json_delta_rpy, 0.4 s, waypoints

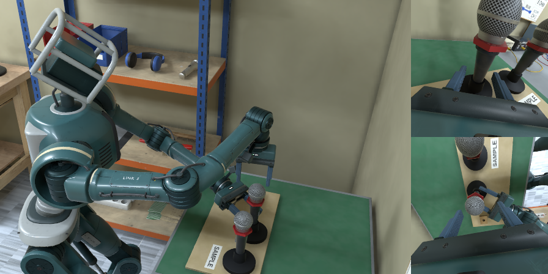R 570 -127 230, 1 1 -100, -96 28 -1, 78. L 580 -115 81, 59 -77 -24, -80 -61 0, 58. Base. Camera 300 -1162 1016, 10 85 -52, 99 -10 3

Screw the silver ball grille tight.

{"right": {"position": {"x": -55.3, "y": -11.9, "z": 14.4}, "rotation": {"roll": 0.0, "pitch": 0.2, "yaw": -0.2}}, "left": {"position": {"x": -43.8, "y": 57.1, "z": 24.4}, "rotation": {"roll": 0.0, "pitch": -0.1, "yaw": 0.1}}, "base": {"forward": 0.2, "left": 0.4, "turn_left": 0.0}}
